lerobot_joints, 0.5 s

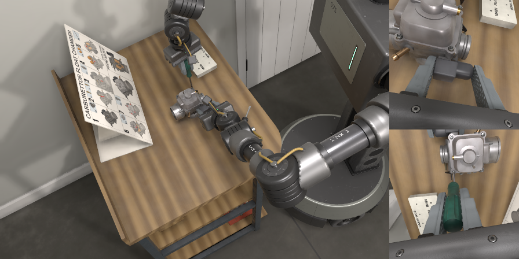R joints 122 15 -128 96 -59 28 -124, 554 -170 969, -1 0 -100, 93 37 0, 18. L joints 85 17 -118 100 -6 -10 -94, 523 -86 834, 19 -79 -58, -97 -24 0, 50. Torso joints 671. Base. Camera 623 654 1989, -3 -50 -86, -96 26 -12
{"right_j1.pos": 122.2, "right_j2.pos": 15.5, "right_j3.pos": -128.2, "right_j4.pos": 95.8, "right_j5.pos": -58.5, "right_j6.pos": 28.4, "right_j7.pos": -124.4, "right_grip.pos": 16, "left_j1.pos": 85.5, "left_j2.pos": 16.7, "left_j3.pos": -118.5, "left_j4.pos": 99.6, "left_j5.pos": -5.6, "left_j6.pos": -9.6, "left_j7.pos": -94.2, "left_grip.pos": 46, "t1.pos": 671.3, "forward.pos": 0.0, "left.pos": 0.0, "turn_left.pos": 0.0}

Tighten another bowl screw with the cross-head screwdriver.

{"right_j1.pos": 121.6, "right_j2.pos": 15.4, "right_j3.pos": -128.3, "right_j4.pos": 95.7, "right_j5.pos": -58.3, "right_j6.pos": 27.8, "right_j7.pos": -124.3, "right_grip.pos": 7, "left_j1.pos": 85.4, "left_j2.pos": 16.6, "left_j3.pos": -118.5, "left_j4.pos": 99.6, "left_j5.pos": -5.5, "left_j6.pos": -9.9, "left_j7.pos": -94.4, "left_grip.pos": 37, "t1.pos": 671.3, "forward.pos": 0.0, "left.pos": 0.0, "turn_left.pos": 0.0}
